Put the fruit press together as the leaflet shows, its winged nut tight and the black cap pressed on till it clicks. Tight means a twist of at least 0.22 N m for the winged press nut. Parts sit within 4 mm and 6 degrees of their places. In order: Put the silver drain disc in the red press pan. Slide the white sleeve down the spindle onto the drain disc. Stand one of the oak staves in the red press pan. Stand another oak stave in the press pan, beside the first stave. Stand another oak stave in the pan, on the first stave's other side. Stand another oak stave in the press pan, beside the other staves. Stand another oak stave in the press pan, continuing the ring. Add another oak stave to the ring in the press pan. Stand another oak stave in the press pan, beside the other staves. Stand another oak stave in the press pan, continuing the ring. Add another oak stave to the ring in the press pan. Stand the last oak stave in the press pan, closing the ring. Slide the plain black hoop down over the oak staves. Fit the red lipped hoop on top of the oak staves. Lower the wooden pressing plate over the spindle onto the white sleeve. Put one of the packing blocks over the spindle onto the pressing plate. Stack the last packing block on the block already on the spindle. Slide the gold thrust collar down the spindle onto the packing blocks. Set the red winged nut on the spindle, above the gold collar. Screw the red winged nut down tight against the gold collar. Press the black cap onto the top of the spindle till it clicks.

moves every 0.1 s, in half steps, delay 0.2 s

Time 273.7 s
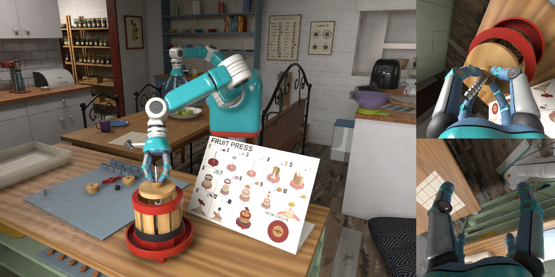C518 R453573737500600500486500401126t500427623i572500623m500572623r428500623e506523787 L463599463504587450426536557024t500521623i519500622m500483622r482500622e523524514

L501532498i498500500r507498498
L501518496m500504498r507497497
L501506496498500499500r507498497
Li498501499r507498497
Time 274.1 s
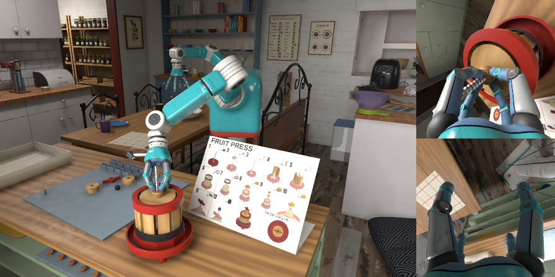C518 R453573737500600500486500401126t500427623i572500623m500572623r428500623e506523787 L463607464504579439427543552021t500519623i515500621m500484621r482500623e519525513

Li497501499r506498498
Lt500495498i495501498m500505498r508498497
L501504496t500491496i490500495m500510496r513498494
L501506496t500493496i492500496m500508496r511498495
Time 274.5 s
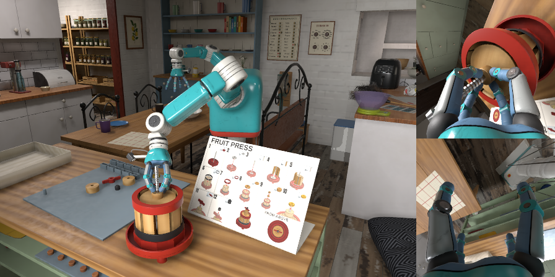C518 R453573737500600500486500401126t500427623i572500623m500572623r428500623e506523787 L463607464504579439427544552020t500519623i516500621m500485621r482500622e519526513

L501506496t500498499i498500499m500503499r504499499
Lt500502500i501500500m500499500r499500500
Lt500503500i503500500m500497500r497500500
Lt500504500i504500500m500496500r496500500
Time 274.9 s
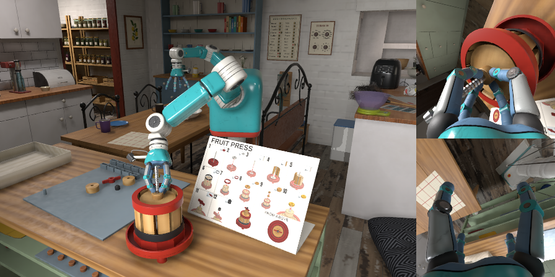C518 R453573737500600500486500401126t500427623i572500623m500572623r428500623e506523787 L463608464504579439427544552020t500518622i515500621m500485621r483500622e519526513

Lt500504500i505500500m500495500r496500500
Lt500507500i509500501m500491501r491500500
Lt500507501i508500502m500491502
Lt500507501i507500502
